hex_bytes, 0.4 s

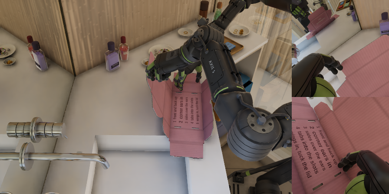R 175 819 963, 1 100 2, -88 2 -48, 71, tips 15 4 125, 23 90 125, 6 90 125, -10 40 66, -21 39 59. L 66 628 767, 1 98 19, 98 3 -20, 73, tips 15 -4 125, 24 -92 126, 6 -91 125, -10 -40 66, -21 -39 60. Base. Camera 1715, 0 68 73, 100 0 0

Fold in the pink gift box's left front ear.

B139F183B7F88144D859780286D7FE7FF7BE8007FF7D87F48018017DF7FD7FF7F266396787486396F7B85798007C68067FC85E7FB7FF84E800800800800800800800800800800
